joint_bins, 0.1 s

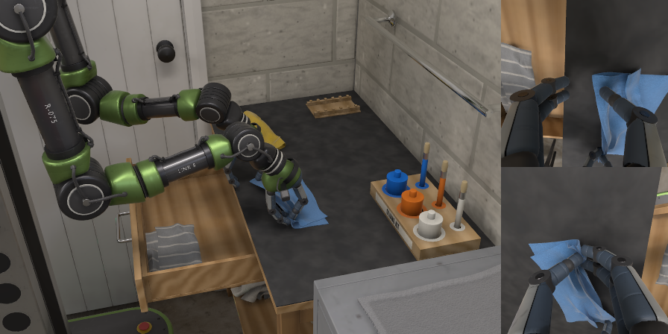R joints -10 -1 100 -12 -54 -162, 544 -160 823, 10 0 -99, -99 7 -10, 0, tips 0 -10 145, 12 3 146, -12 2 146. L joints -30 1 99 -21 -67 -145, 488 23 827, -1 0 -100, 100 3 -1, 44, tips 0 31 145, 12 -30 146, -12 -30 147. Torso joints 658. Base. Camera 252 -1226 1649, 17 83 -53, 97 -22 -5

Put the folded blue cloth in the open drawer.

128 128 128 128 128 128 0 128 128 128 128 128 128 128 128 128 129 129 129 129 126 126 89 128 128 128 128 128 128 128 128 128 128 128 128 128
